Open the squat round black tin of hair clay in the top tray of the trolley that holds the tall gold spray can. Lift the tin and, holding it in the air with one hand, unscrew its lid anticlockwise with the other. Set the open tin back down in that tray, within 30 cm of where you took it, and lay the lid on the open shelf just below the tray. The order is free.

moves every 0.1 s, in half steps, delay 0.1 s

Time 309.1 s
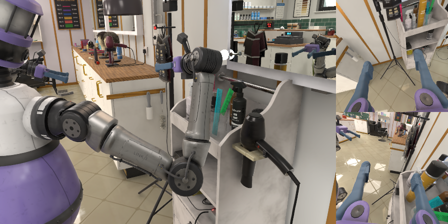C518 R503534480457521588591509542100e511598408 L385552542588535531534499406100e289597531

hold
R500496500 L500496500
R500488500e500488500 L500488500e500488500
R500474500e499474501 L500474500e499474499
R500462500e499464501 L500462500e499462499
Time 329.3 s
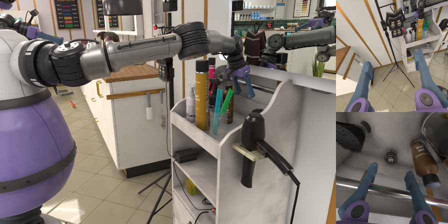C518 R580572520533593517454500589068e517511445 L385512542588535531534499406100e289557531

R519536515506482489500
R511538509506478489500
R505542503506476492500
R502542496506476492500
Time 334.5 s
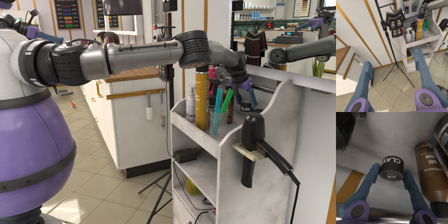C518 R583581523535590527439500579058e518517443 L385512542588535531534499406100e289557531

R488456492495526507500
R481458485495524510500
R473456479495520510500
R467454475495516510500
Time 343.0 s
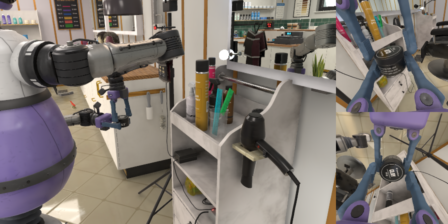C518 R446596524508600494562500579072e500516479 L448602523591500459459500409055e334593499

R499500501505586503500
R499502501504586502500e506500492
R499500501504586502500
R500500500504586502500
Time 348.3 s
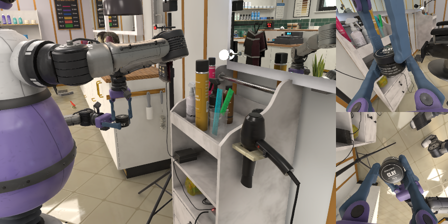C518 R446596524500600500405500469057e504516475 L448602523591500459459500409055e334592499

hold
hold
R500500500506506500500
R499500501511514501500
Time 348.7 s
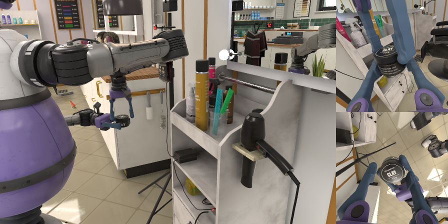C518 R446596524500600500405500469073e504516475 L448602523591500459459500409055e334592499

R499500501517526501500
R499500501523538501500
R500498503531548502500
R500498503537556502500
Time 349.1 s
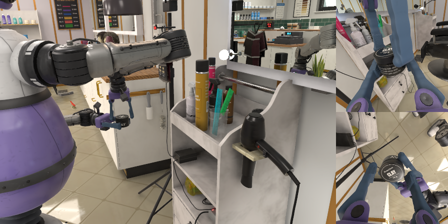C518 R445596524501599512401502488073e506516472 L448602523591500459459500409055e334592499

R501498501540562497500e496506504
R503496503539566489500
R503494503536562486500
R501494501532556485500
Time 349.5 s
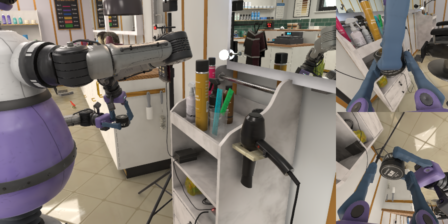C518 R446595525516591537406502533073e506518472 L448602523591500459459500409055e333593499

R503498500526544487500
R503498500520532490500
R501500499512520495500
R499502499503510497460
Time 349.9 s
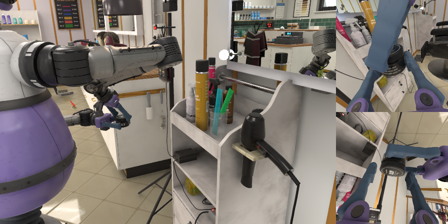C518 R446594525538580546423500563073e498522481 L448602523591500459459500409055e333593499

R500502500501504499460
R500502500500500500460
R500500500500500500490
R500500500500500500490
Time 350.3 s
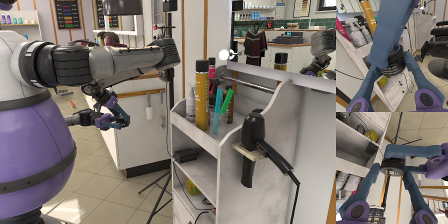C518 R446595525541579546426500567058e497523483 L448602523591500459459500409055e333593499

R500500500500500500490
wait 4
R500500500500490500500
R500500500500478500500
R500500500500464500500
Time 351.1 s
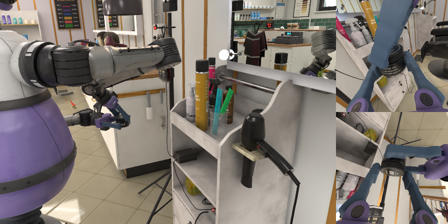C518 R446595525539579548422500563058e498523482 L448602523591500459459500409055e333593499

R499500501500452500500
R499500501500440500500
R499500501500432500500
R497500500500436500500
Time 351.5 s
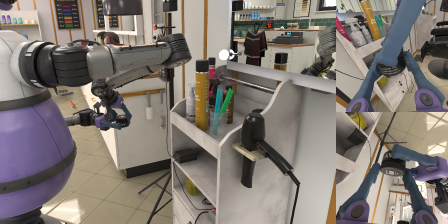C518 R446595525516579559404499527058e506520472 L448602523591500459459500409055e333593499

R497500500500444500500e539498430
R499498501500456500500e527516441
R500498500500472500500e519514459
R500492500500486500500
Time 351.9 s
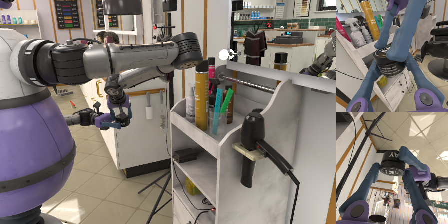C518 R446594525493579561401500489058e514519458 L449602523591500459459500409055e334592499

R500486500
R499490499
hold
hold
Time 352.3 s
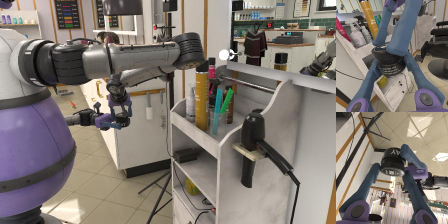C518 R446592525491579561401500486058e515519454 L448602523591500459459500409055e334592499

hold
R504488499500502500500
R513476496500506500500
R540482488500520500500
R569496476500534500500
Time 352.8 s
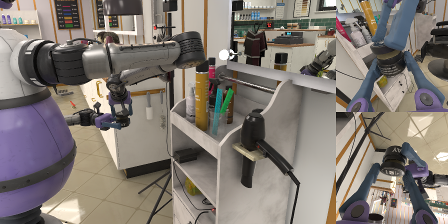C518 R447590525492579561401500488058e516517453 L448602523591500459459500409055e334592499

R590508468500542500500
R598516466500550500500
R595534466499554499500
R588554470499554499500
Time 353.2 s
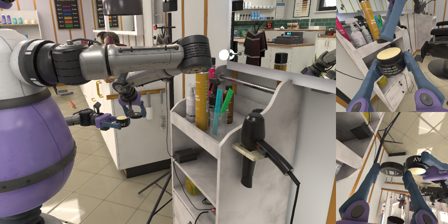C518 R465591518511579561402499519058e519520439 L448602523591500459459500409055e334592499

R578570473500554500500
R571580474500552500500e496524520
R564584475500550497500
R562584477499550499500
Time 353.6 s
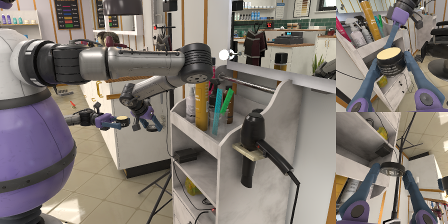C518 R483605512534579551417499556058e520526438 L449602523591500459459500409055e334592499

R561586475500550500500
R561586475500550500500
R561586475500550500500
R561586475500548500500
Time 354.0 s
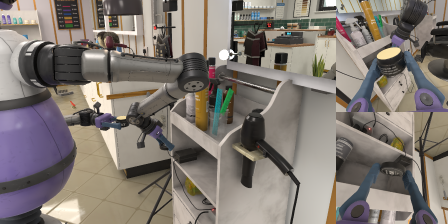C518 R497625507551579534445500583058e517534445 L448602523591500459459500409055e333593499

R563580481500544500500
R564572488500538500500
R562558498499528501500
R560546508501518501500
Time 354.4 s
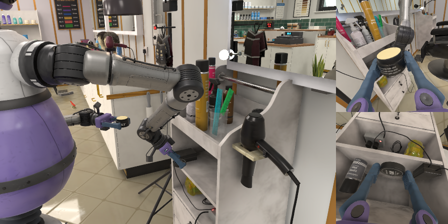C518 R511643503560578515476500597058e514543450 L448602523591500459459500409055e333593499

R560536516501510501500e491510516
R561530520500504500500
R561524526
R555522523
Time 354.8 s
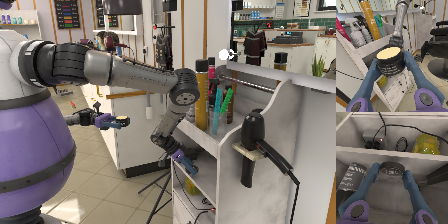C518 R525651506561579509485500599058e512547454 L448602523591500459459500409055e334592499

R539522516
R521522508
R508516503
R503510500500500500516
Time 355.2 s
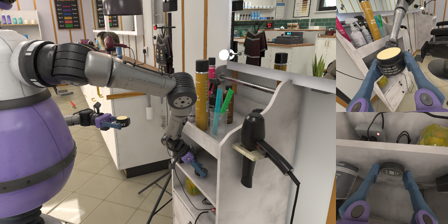C518 R534657510561579509485500599058e509550456 L448602523591500459459500409055e334592499

hold
hold
hold
hold
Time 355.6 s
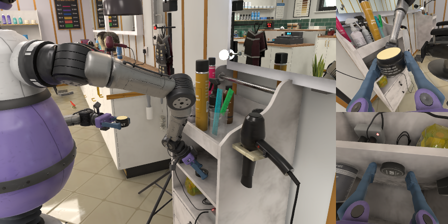C518 R534658510561579509485500599074e509551457 L448602523591500459459500409055e334592499

hold
R487492498
R473482494
R460474485
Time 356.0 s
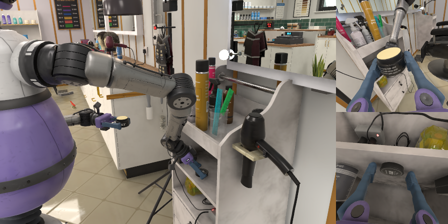C518 R532657509561579509485500599074e509550456 L448602523591500459459500409055e334592499

R447468477
R432460472500498500500
R424450472500496500500
R425438482499490501500
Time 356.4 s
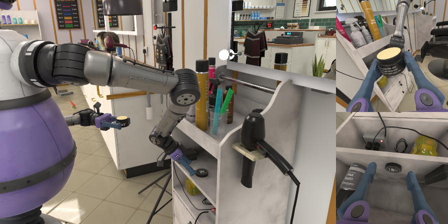C518 R519649504561579510484500599074e512546453 L448602523591500459459500409055e334592499

R430428493497482503500
R435422505497476503500
R438418512497474503500e510460494
R441416518498472504500
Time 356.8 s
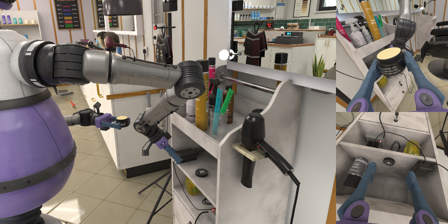C518 R504632503557580518469500595074e515539448 L448602523591500459459500409055e334592499

R442416519497470505500
R442416519496470504500
R444416521497470503500
R444418521498470504500
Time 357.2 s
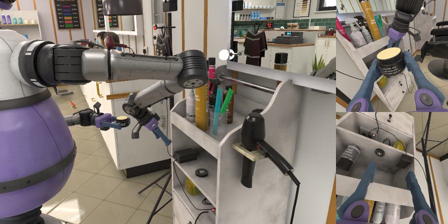C518 R491613507549582528449501586074e517531446 L448602523591500459459500409055e334592499

R442418519498472504500
R435422520498470504500
R429430523496468504500e494468527
R428446524496470504500e488470540 Le501496499
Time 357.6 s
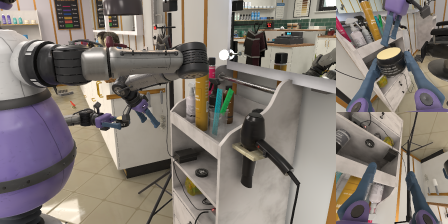C518 R477596512538584537430500571074e518525446 L448602523591500459459500409055e334592499

R423462525497472503500
R421480525497474503500
R418494525497474503500
R421504525497476503500
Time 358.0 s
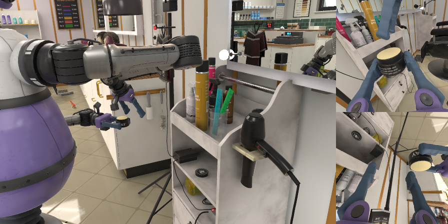C518 R460588517528586542417501555074e514520457 L448602523591500459459500409055e334592499

R428508524497478503500
R448518520498484504500
R471526515500490503500e483510526
R491532514e489510515
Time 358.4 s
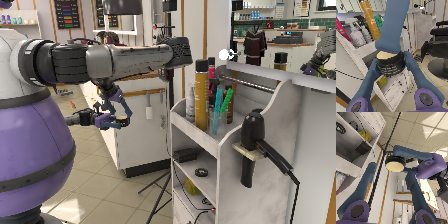C518 R446591522521588544410500543074e507521470 L448602523591500459459500409055e334592499

R501534513
R504534510
R505530506
R504520504
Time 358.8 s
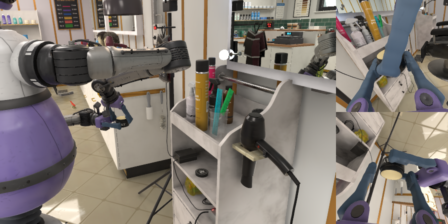C518 R446599524520587544409500542074e506524472 L448602523591500459459500409055e334593499

R503510503
hold
R500500500
R500500500500500500460
R500500500500500500460
R500500500500500500460
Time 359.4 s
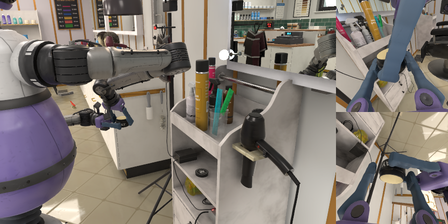C518 R446601525520587544409500542074e505526472 L448602523591500459459500409055e334592499

hold
R500500500500500500460
R500500500500500500490
R500500500500500500490
R500500500500500500490
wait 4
L500500500500500500526
hold
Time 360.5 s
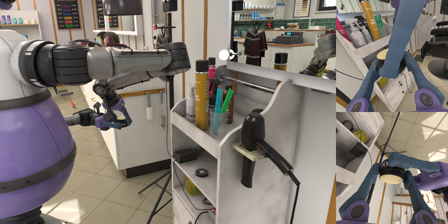C518 R446601525520587544409500542058e505526472 L448602523591500459459500409055e334592499

hold
hold
hold
hold
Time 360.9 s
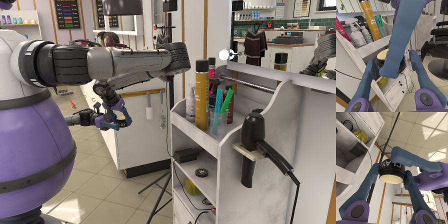C518 R446601525520587544409500542058e505526472 L448602523591500459459500409081e334592499

R500490500 L494500503
R500476500 L483502508
R512468495500502500500 L469504514
R532468488500506500500 L456504520
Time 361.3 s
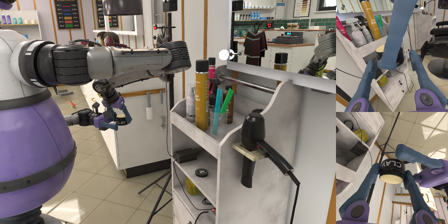C518 R446597525520587544409500542058e506525472 L446602524591500459459500409081e332593499

R552476475500510500500 L448506523
R575488460499516499500 L446506524
R588494451499518499500 L449506524
R594496449500520500500 L449506524
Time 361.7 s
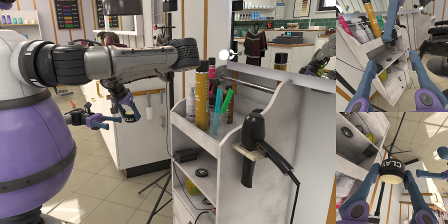C518 R460593518524588542413500550058e513522460 L435603529591500459459500409081e324594500

R594494446500520500500 L455504519
R594492446500520500500e523496388 L468502512
R592490444499520499500 L483502508
R592490444499520499500
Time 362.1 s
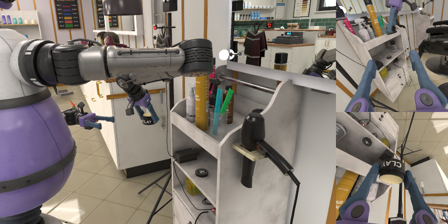C518 R481592506530588538422499562058e520522435 L426604533591500459459500409081e318594501

R591488446500520500500
R591484446500520500500
R590482444499520499500
R591480446500522497500e471518405
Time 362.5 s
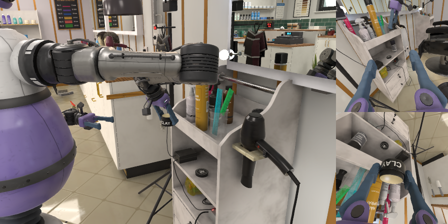C518 R501589494535588533432499573058e519523410 L426604533591500459459500409081e318593501

R592478447501522499500
R591474451500520500500
R592472453499520499500
R593472457499522499500
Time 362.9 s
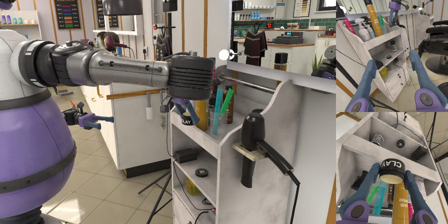C518 R522583483540588527444499583058e513526391 L426604533591500459459500409081e318594501

R596474463500522500500e486510478
R597480470500522500500e494508490
R581504479499518499500e500504500
R553540490499510499500
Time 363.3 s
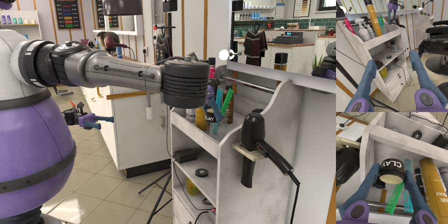C518 R543579475543588520459499591058e510528384 L426604533591500459459500409081e318594501

R528560499
R511564501
R504556502
R501546499
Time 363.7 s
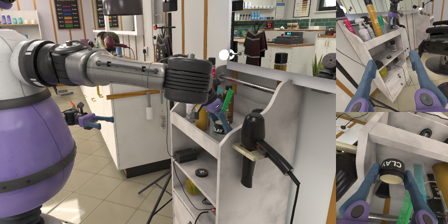C518 R549592474544588518461500592058e511527386 L426604533591500459459500409081e318594501

R500538497
R500534497
R500530497500498500500
R500526497
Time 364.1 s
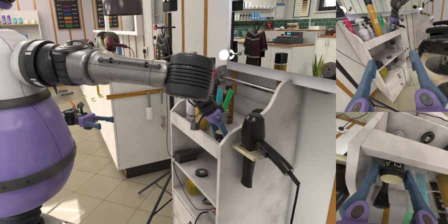C518 R549600474544588519461500592058e512526389 L426604533591500459459500409081e318594501

R500520500
R500514500
R500508500500500500510
R500504500500500500508
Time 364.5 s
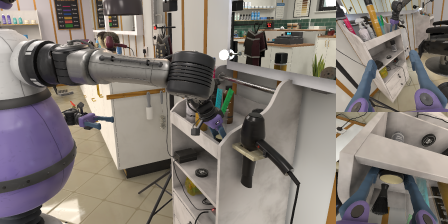C518 R549604474544588519460500592058e513526390 L426604533591500459459500409081e318594501

hold
hold
hold
hold
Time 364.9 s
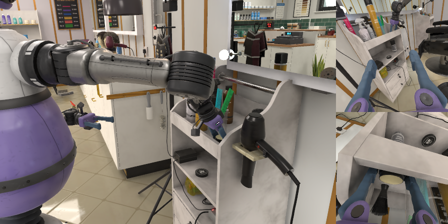C518 R549605474544588519460500592066e513525390 L426604533591500459459500409081e318594501

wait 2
R496486498500500497500e494508487
R490470495500502494500
R485458495499502490500
R478450496499502487500
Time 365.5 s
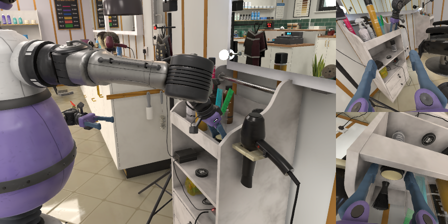C518 R548600473547586519461501592066e512527388 L426604533591500459459500409081e318594501

R470438500499502484500
R467428505499502487500
R473418518e503504506
R480408529499498501500e508508515
